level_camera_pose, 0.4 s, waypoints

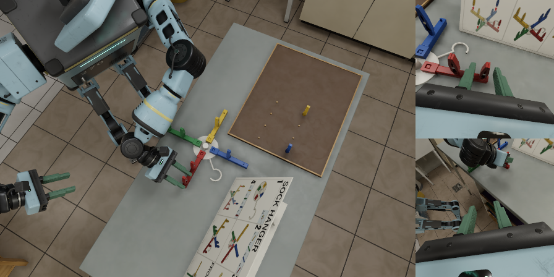R -446 887 238, 71 58 41, 50 0 -86, 37. L -113 1007 277, 73 56 -38, -45 -2 -89, 37. Base. Camera 1058, -3 92 39, 100 4 0
R389722309571558541550500414037 L472752319573556462455498411037 B500500500

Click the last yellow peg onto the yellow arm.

L461742327
